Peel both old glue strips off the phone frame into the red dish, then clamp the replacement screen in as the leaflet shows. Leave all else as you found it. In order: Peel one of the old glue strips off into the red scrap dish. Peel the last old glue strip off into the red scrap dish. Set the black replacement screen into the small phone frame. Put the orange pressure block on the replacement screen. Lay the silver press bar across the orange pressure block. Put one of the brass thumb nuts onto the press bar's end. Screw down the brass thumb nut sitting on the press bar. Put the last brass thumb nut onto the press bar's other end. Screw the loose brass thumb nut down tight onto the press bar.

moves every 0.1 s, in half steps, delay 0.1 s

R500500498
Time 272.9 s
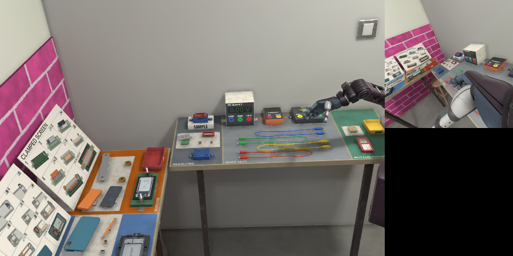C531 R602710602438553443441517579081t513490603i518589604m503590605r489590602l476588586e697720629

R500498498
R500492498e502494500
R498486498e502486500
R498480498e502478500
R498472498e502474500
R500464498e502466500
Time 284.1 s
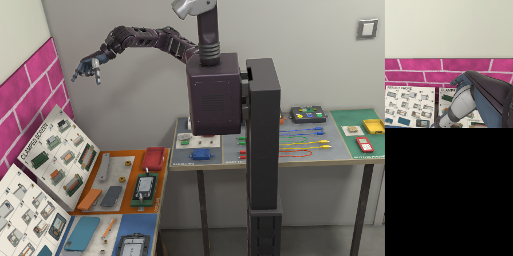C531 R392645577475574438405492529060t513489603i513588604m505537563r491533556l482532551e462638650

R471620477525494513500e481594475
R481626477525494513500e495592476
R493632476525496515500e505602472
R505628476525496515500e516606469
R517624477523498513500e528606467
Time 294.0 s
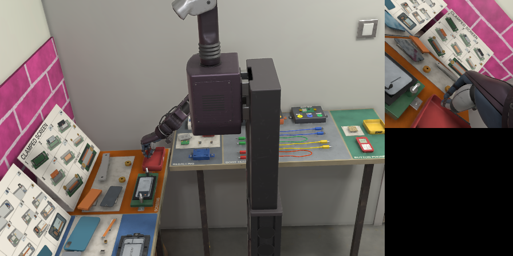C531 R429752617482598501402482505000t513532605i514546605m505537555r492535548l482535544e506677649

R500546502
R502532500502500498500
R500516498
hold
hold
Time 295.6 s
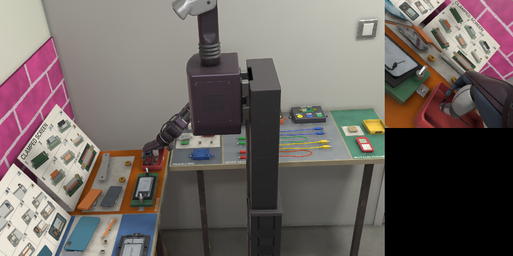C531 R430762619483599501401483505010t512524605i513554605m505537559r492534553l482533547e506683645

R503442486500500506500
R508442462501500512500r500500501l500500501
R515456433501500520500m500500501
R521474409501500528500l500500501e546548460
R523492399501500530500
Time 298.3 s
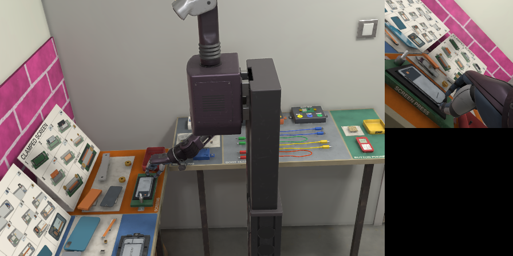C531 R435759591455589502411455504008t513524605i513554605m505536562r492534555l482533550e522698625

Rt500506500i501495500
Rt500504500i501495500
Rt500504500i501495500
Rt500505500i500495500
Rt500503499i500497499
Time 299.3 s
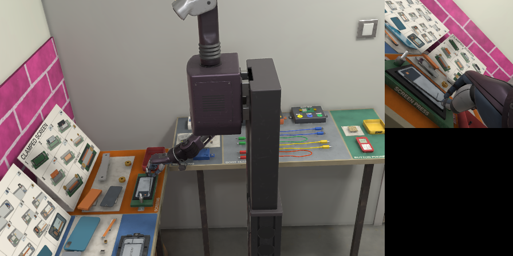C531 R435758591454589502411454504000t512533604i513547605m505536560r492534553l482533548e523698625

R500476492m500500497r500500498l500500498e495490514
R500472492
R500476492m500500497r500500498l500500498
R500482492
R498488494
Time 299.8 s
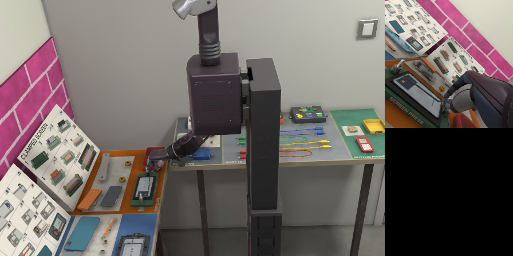C531 R435752590454589502411454504000t512533604i513547606m505537556r492534550l482533545e522696628

hold
R498498498m500501499r500501499l500501499
hold
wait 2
R499484514500500498500
R498470534500500494500
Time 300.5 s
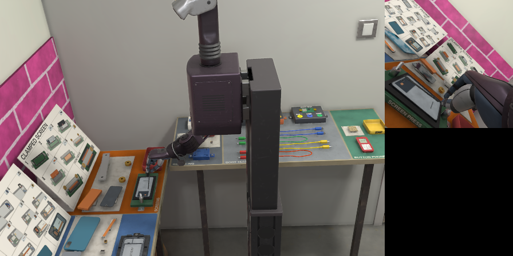C531 R435751590454589502411454504000t512533604i513547606m505538554r492535549l482534544e522696628

R497472564500500490500
R496482586501500486500
R495492600501500482500e468420576
R493496604499500480500
R493498606499500478500
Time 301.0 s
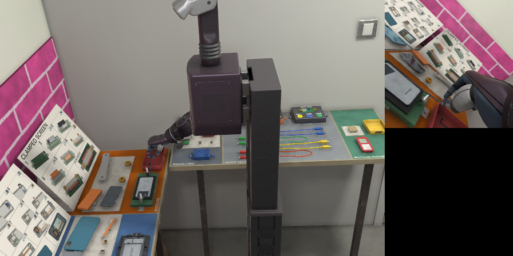C531 R435746609465594502406465504000t512533604i513547606m505538554r492535549l482534544e518682643

R495500604499500480500
R495506598501502482500
R496516588501502484500
R497532570501500488500
R498546548500500492500
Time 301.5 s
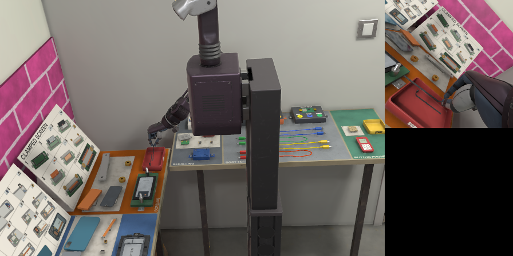C531 R435748634480598501402480505000t512533604i513547606m505538554r492535549l482534544e511665654

R499556528
R499556514
R498544502
R500532498
R500516496
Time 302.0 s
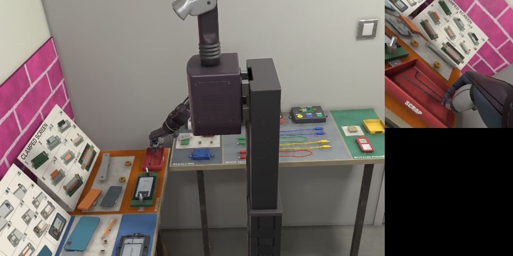C531 R435761640483598500402483505000t512533604i513547606m505538554r492535549l482534544e511674650

R500506498
R500500498
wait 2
Rt501504499i501496499
Rt500499500i500499500
Rt500498500i500502500
Rt500496500i500504500
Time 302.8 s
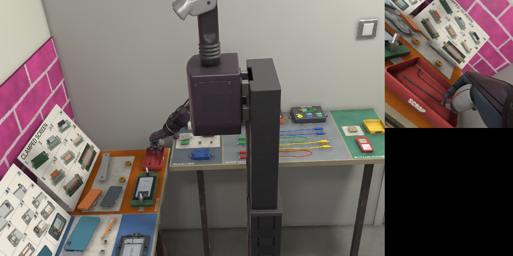C531 R435762640483598501402483505000t513532605i513548606m505538554r492535549l482534544e511676648

Rt500493500i499507499m500500502r500500502l500500501
Rm500499504r500498502l500498502
Ri499503500m500500504r500499505l500499504
Rm500499505
R498486498m500500504l500500503
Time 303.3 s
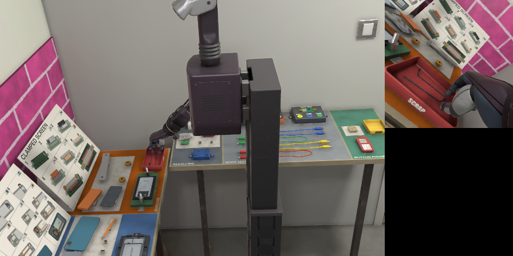C531 R435762640483598501402483505009t512525605i513554605m506537558r492533551l482533546e511676648

R500462498m500499503r500500502
R500442498m500500502e488438531
R500438498l500500501e484432531
R498452498e487448523
Re497476510
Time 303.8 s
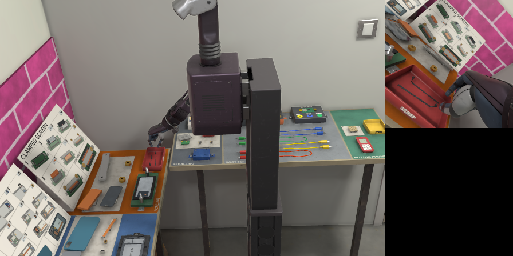C531 R435753640482598501402482505009t512524605i513554606m506536562r492533555l482533549e509666653

R500494498
hold
hold
Rt500499500i500502500
Rt500492502i500510502m499501510
Rt500480502i503522502m498510528
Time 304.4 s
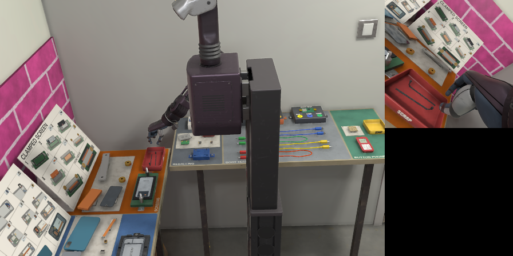C531 R435750640483598501402483505010t512524605i513556606m506536563r492533555l482533550e509663655

Rt500471499i506526499m498531539
Rt500474497i506523496m500549530
Ri505513497m502539514
Rm502525502
hold
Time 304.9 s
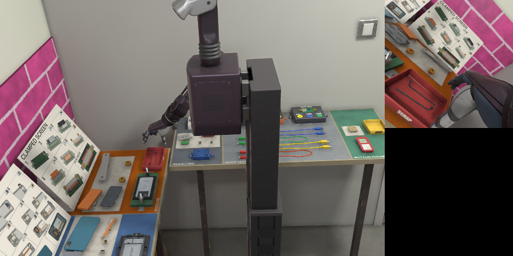C531 R435750640483598501402483505081t512491604i519586605m505583606r492533555l482533550e509663655

hold
hold
R487500477500502498500t500510501i500488501m500488500
R474500451500502496500t500511501
R458500426500504494500t500507501i500496500m500490500
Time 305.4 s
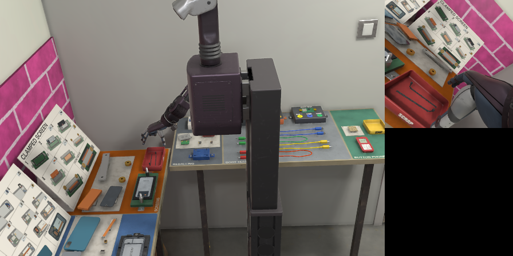C531 R433750638483599501402483506074t512495604i520581606m505583606r492533555l482533550e508663655

R450502412500504492500t500504500i500498500
R447502407500506492500t500505501
R447502405500506492500t500502500
R449502404500506494500t500502500i499500500m500497500
R447502405500504494500t500499500i500500499m500500499
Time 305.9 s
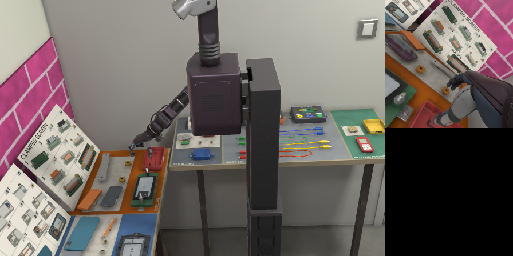C531 R421751616490599501401490511062t512503605i520577606m505577606r492533555l482533550e498676649

R447502407500506494500t500502500i500499500m500498500
R447502405500506492500t500499500i501500500m500501500
R449502404500506492500
R447502407500506494500e434546427
R449506406500506494500
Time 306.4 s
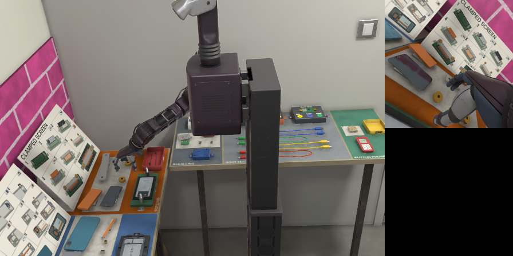C531 R407752592496600501401496516061t512503605i520577606m505576605r492533555l482533550e484694634

R449510408500504494500
R454518416500504496500
R460528428500504496500
R473534449
R486532469
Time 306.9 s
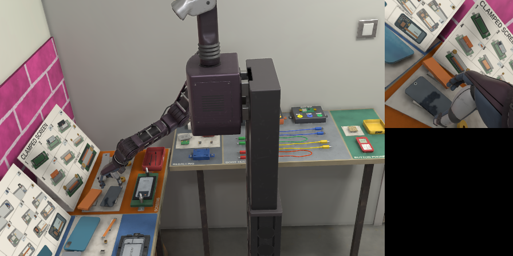C531 R396757572501600500402501520062t512502605i520577606m505576605r492533555l482533550e469702614

R495524486
R500514496
hold
hold
R500500498
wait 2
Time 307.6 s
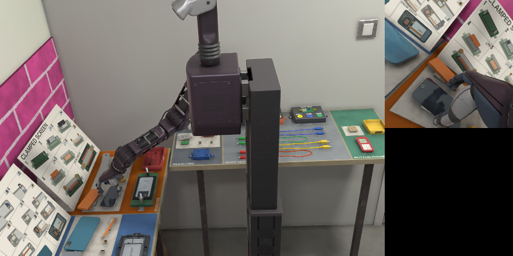C531 R394761570501600500402501520062t512502605i520577606m505576605r492533555l482533550e468704609

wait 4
R502498498
hold
hold
R502500500
hold
hold
R502506498
R504512498
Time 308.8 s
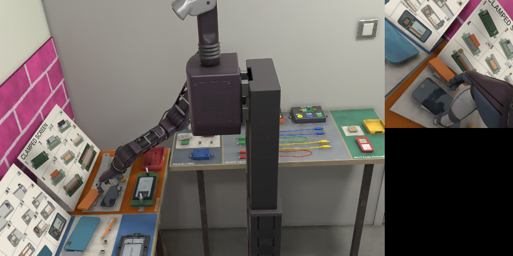C531 R394761570501600500402501520062t512502605i520577606m505576605r492533555l482533550e468704609

R504516498500500502500
R502516500
R502514500
R502510498
R504506498
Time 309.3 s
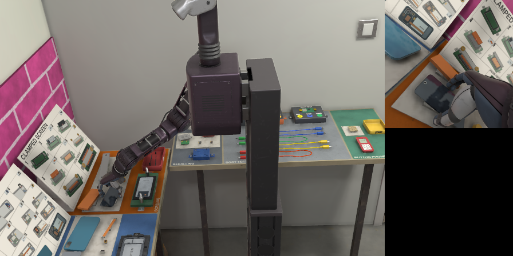C531 R395765570500600500402500520062t512502605i520577606m505576605r492533555l482533550e469705608

R506502498
hold
hold
hold
Rt500502500i499496500m500495500
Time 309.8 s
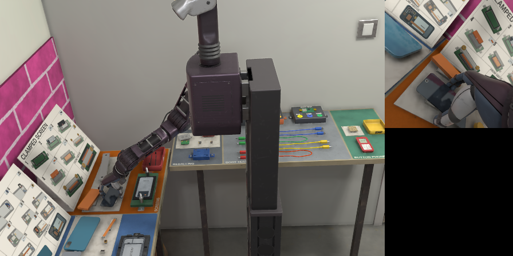C531 R396765570500600500402500520062t512502605i520577606m505576605r492533555l482533550e469705608

hold
Ri500496500m500495500
Rt500502500i500496500m500495500
Ri500496500m500495500
Rt500498500i500496500m500500499
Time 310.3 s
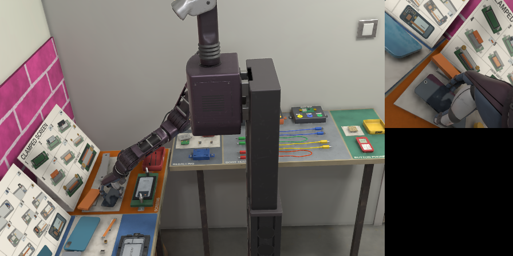C531 R396765570500600500402500520054t513504605i520571606m505570605r492533555l482533550e469705608

Ri500496500m500501500
Rt500501500i500500499m500499500
Rt501508500i500499500m500496500r500501499l501500499
Rt501509500m500495499r500500497l501500498
Ri500497500
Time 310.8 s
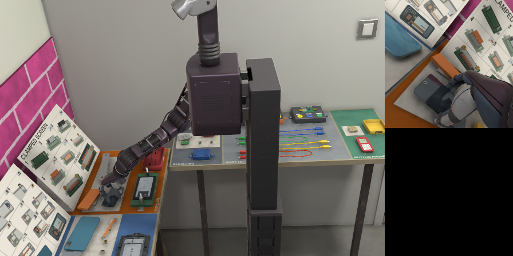C531 R396765570500600500402500520053t513504605i520570605m505569605r492534554l482533549e469705608

Ri500496500m500495499l500500498
Rt500506500r500500498l500500498
Rr500500498
Rr500500498l500500498
R502498498
R502492498
R504482500t500508500r499501499l500501499
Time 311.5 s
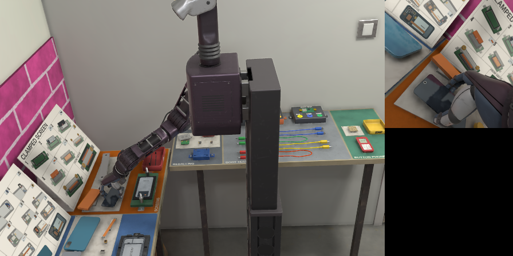C531 R396765570500600500402500520053t513503605i520569606m505568605r492533550l482533545e469705608

R510468502500498500500e501490524
R522456505500496500500
R543454510500494500500
R563458517500492500500t499507500r500501499l500501499
R581470524500490500500
